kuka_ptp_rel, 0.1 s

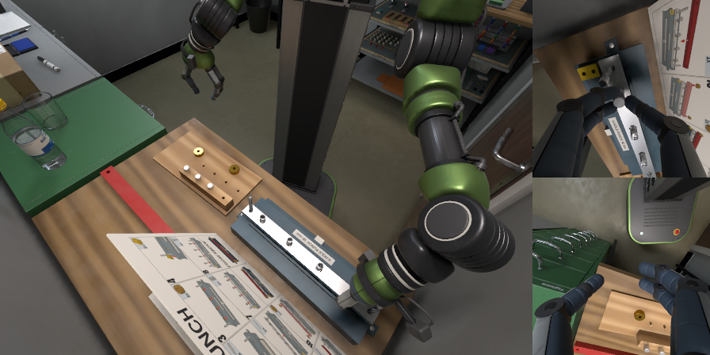R joints 2 -49 126 -41 -77 -85, 151 -293 104, 0 0 -100, -6 100 0, 44, tips 0 -31 145, 12 30 147, -12 30 147. L joints 8 13 78 34 -69 120, 583 232 97, -3 0 -100, 69 -72 -2, 6, tips 0 12 145, 12 -10 146, -12 -12 147. Torso joints 812. Base. Camera 733 97 604, -55 -17 -82, -33 95 2

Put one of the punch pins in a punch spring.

R: GRIP(44.5)
L: GRIP(9.9)
L: SET_thumb({thumb_x 0.0, thumb_y 2.2, thumb_z 0.0})
L: SET_index({index_x 0.0, index_y -2.2, index_z 0.0})
L: SET_middle({middle_x 0.0, middle_y -2.1, middle_z 0.0})
